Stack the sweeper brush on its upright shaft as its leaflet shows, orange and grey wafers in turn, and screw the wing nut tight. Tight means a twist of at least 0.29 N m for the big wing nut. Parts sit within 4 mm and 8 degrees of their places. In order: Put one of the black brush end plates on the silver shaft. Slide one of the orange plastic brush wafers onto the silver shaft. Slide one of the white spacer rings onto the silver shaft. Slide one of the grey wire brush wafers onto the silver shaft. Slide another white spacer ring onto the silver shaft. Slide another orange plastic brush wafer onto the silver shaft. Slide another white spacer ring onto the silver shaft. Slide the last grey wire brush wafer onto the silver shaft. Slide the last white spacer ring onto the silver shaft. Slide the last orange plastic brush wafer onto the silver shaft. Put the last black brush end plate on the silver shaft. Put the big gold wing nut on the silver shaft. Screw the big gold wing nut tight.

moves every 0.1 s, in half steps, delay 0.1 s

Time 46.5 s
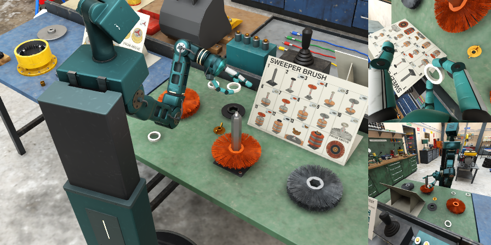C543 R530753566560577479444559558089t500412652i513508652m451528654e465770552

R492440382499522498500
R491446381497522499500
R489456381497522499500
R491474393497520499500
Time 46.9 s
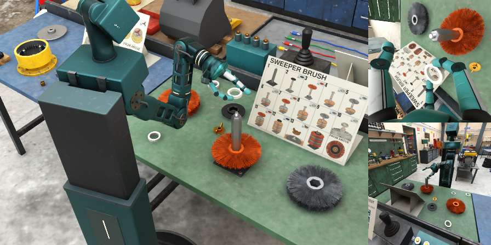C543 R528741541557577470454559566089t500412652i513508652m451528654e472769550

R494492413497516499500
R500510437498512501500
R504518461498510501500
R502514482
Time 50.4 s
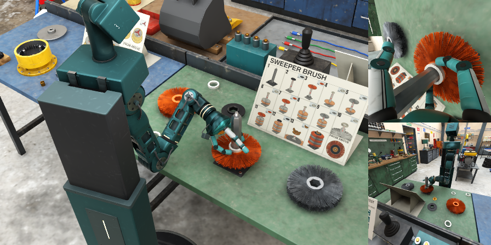C543 R527789523552578464461559571102t500412652i521512651m443533655e452789515

Ri499499502m492505499
Rm492505499
Rm493504499
Rm494503499
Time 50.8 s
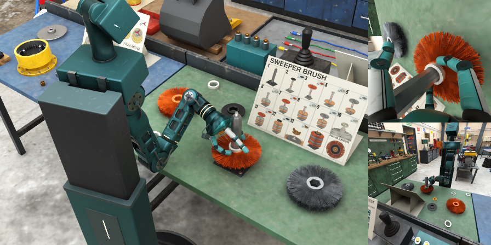C543 R527789523552578464461559571110t500413652i521512652m433539654e452789515

hold
hold
R484488508t500509500i515509500m505497500
R465474516t500515500m510494500
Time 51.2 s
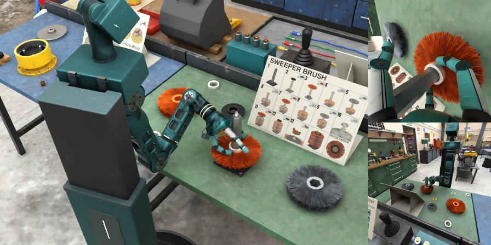C543 R527789523552578464461559571114t500413652i521512653m427542653e452789515

R450462521t500515500
R444456523t500514499m509495499
R448450522504500501500t500514500m509495500
R458442519510500503500t500515500m509495500
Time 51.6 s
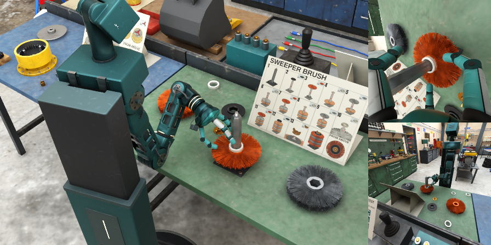C543 R516780528552578465461558571102t500433652i535520653m439535653e451789518

R475420513512500504500t500513500m510494500
R491400505513500502500t500510500m510494500
R510388499515500499500t500508500m510494500
R527388493512500498500t500508500m510494500
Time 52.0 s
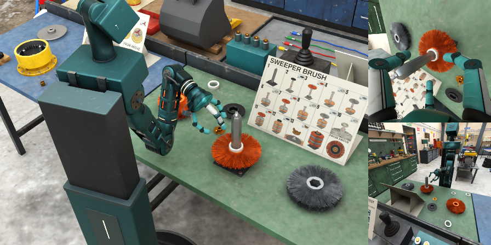C543 R512762530551581473460551576083t500448652i536521653m451528653e457784531

R544404485508498499500t500505500m510494500
R556426477504498501500t500505500m504497500
R568450464501498502500t500504500m504497500
R579470454499496504500i496498499m504498499
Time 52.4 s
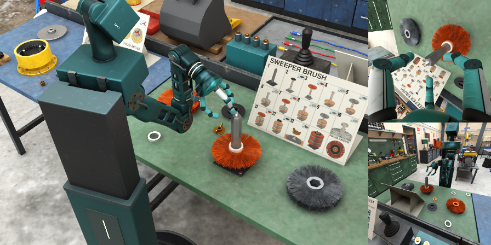C543 R522743526551583478459546579071t500455653i536521653m460523653e476770546

R593494443499490511500t500511498i486492497m515492497
R605514437501486515500t500502500i499499500m502499500
R609536434502484518500t500499500i504503501
R608552432505480521500
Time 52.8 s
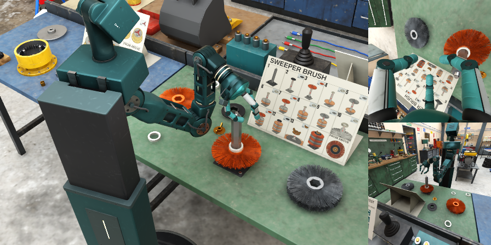C543 R542743514544588481449542575056t500462652i529517651m468518652e493764534

R605562435508478525500
R602568438509476527500
R600578445507474527500
R598586452506474525500
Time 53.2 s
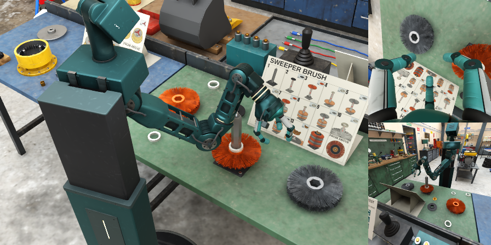C543 R564756500528596491431526567066t500459652i536521653m464521653e502763514

R593592458504474524500
R591596463504476524500
R584596467503476522500
R575592471504476518500
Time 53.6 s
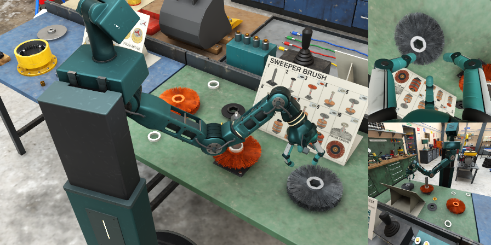C543 R584775491509600498416509553066t500459652i536521653m464521653e508757503

R554574478504480511500
R533550487502488506500
R515526495501494502500
hold
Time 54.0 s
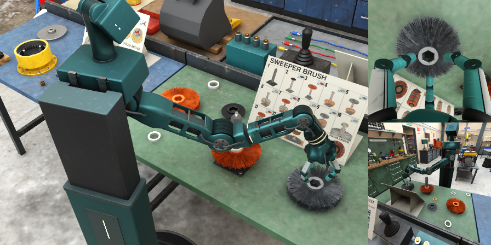C543 R594788486500600500410500543066t500459652i536521653m464521653e514748498

R499504503
hold
hold
hold
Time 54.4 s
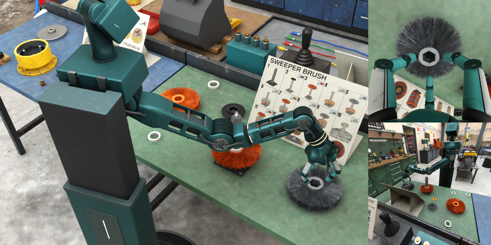C543 R594789486500600500409500542066t500459652i536521653m464521653e514748498

hold
R501502502
hold
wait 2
R500514500
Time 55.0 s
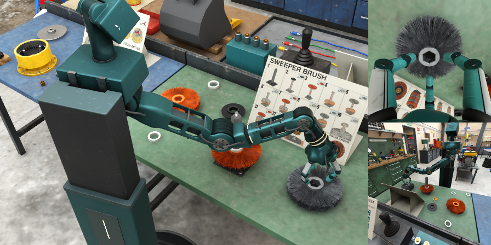C543 R594789487500600500409500542066t500459652i536521653m464521653e514748498

R501528497
R501534497
R501532497
R500524500
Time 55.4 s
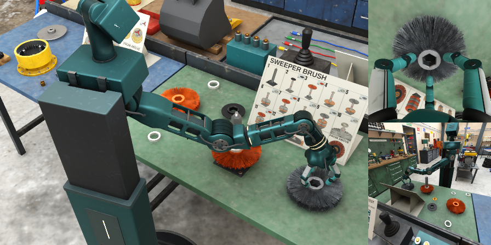C543 R594794486500600500409500542066t500459652i536521653m464521653e513749498

R500516500
R500508500
hold
hold
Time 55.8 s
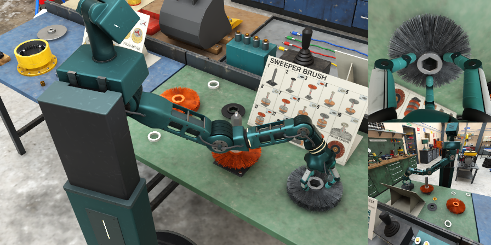C543 R594797486500600500409500542066t500459652i536521653m464521652e513750498

Rt500504500i496497500m504498500
hold
Rt500504500
Rt500504500i496497500m504498500
Rt500504500i496497500m504498500
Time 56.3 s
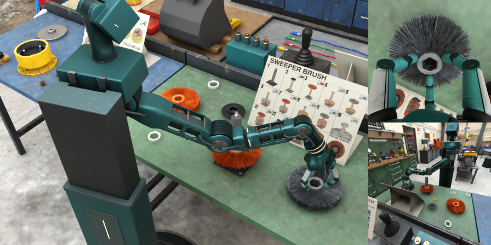C543 R594797486500600500409500542059t500462652i532519652m467519652e513750498

Rt500504500i496497500m504498500
Rt500501500i499499500m501500500
Rt500513496i484491494m516491494
Rt500525490i469482484m531482484
Rt500533484i460477474m540477475
Ri461477475
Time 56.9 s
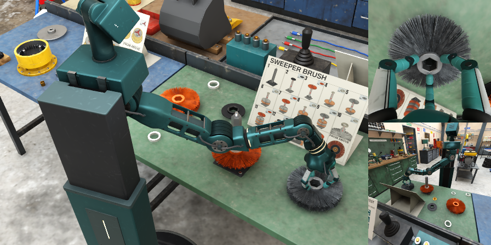C543 R594797486500600500409500542051t500466652i529517652m471517652e513750498

Rt500522489i467481480m533481480
Rt500523489i466481479m534481479
Rt500524488i465480478m534480478
hold
R500506500
R500500500e498496501
R500488500e496484501
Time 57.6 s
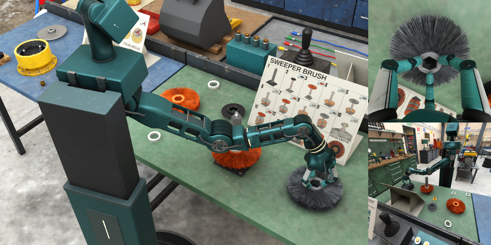C543 R594797486500600500409500542041t500473650i526515651m474515651e513749498

R500472500e496472501
R500454500e498462501
R498444501e500458500
R498442501e500456500
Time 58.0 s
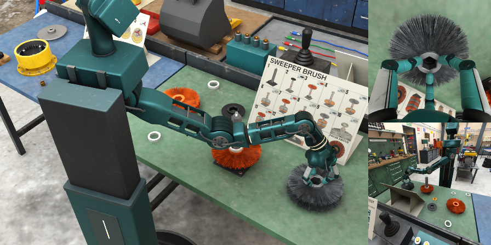C543 R594792486500600500409500542041t500473650i525515651m474515651e513744498

R500446500e500456500
R502454499e500458500
R500460500e500460500
R498456501e500460500
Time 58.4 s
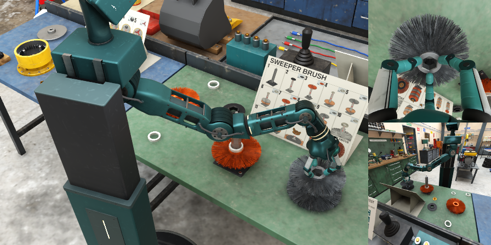C543 R594781486500600500409500542041t500473650i526515651m474515651e513735498

R498456501e500460500
R500458500e500460500
R500460500e500462500
R500460500e500462500
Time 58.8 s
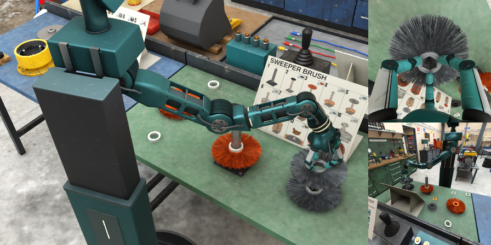C543 R594773486500600500409500542041t500473650i526515652m474515651e513726498

R498460501e498462501
R498456501e500460500
R497456499e500460500
R499456498e500460500
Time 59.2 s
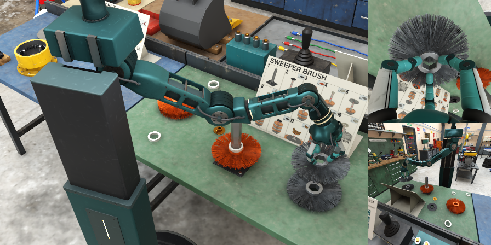C543 R594765486500600500409500542041t500472650i526515652m474515651e513718498

R500460500e500462500
R498462501e500464500
R498460501e498462501
R498456501e500460500
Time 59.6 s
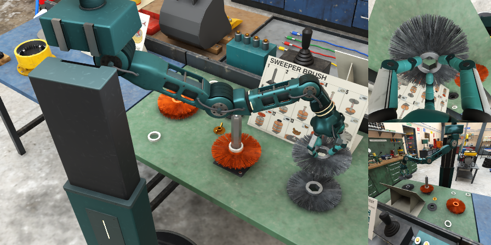C543 R594757486500600500409500542041t500472650i526515652m474515651e513710498

R498456501e500460500
R498460501e500460500
R500458500e500458500
R500460500e500460500
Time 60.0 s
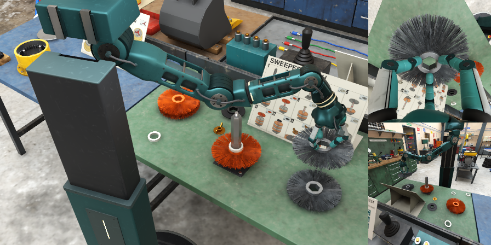C543 R594748486500600500409500542041t500472650i526515652m474515651e513702498

R500466500e498464501
R498476501e498472501
Re498484501
hold
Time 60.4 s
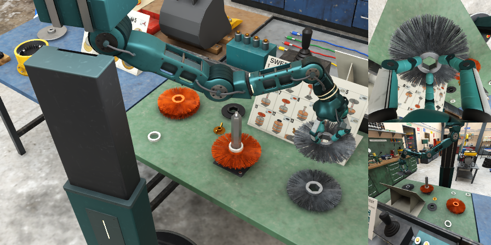C543 R594742486500600500409500542042t500472650i526515652m474515651e513694498

hold
hold
hold
R483492512500498500500
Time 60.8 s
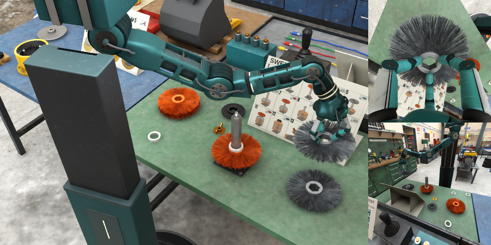C543 R594742486500600500409500542042t500472650i526515652m474515651e513694498

R463488527500494500500
R435484552500490500500
R411478568501486497500
R395478576500484500500
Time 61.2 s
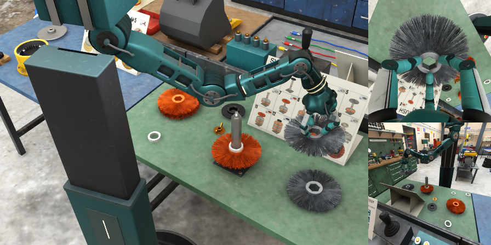C543 R585739494501600500407501537042t500472650i526515652m474515651e507702501

R388478576501484502500
R388478574501486502500
R386482570501486502500
R386486568501486502500
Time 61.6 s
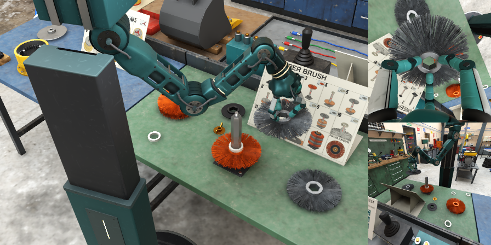C543 R562735510502600500404502527042t500472650i526515652m474515651e493716508

R385490566501486502500
R388504563501486502500
R398518555499488503500
R422522539499490503500
